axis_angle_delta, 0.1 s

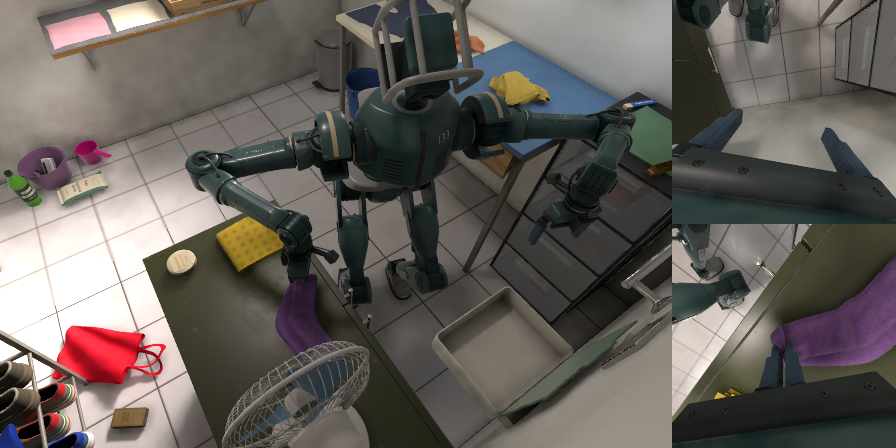R 308 -336 834, 1 3 -100, 97 -25 1, 5. L 359 312 919, 0 0 -100, 0 100 0, 110. Base. Camera 836 -346 1754, -59 11 -80, 18 98 -1

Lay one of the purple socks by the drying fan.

right position: 2.0 -0.9 3.1; rotation: -0.07 -0.17 0.98 5.5; gripper: 0.0
left position: 0.0 0.0 0.0
base: 0.0 0.0 0.0
